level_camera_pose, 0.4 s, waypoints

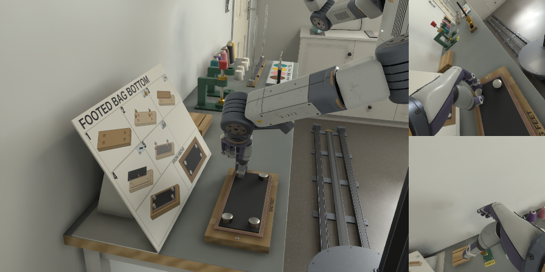R 119 56 1393, -53 57 -62, -71 11 70, 96, tips 15 -12 123, 21 106 124, 4 106 125, -13 107 122, -28 104 102. L 100 473 789, -1 100 0, -12 0 -99, 15, tips 15 -31 124, 23 -61 126, 6 -62 125, -10 -42 57, -22 -42 52. Base. Camera 515, 1 43 90, 100 -2 0
R530514598447557438429511570096t500500500i500500500m500500500r500500500l500500500 L525618447499600500488500401015t500500500i500500500m500500500r500500500l500500500 B500500500

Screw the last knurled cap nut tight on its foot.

R530514598448557437428511569096 L525618447500600500413500451000t499495499i500504499m501503498 B500501500
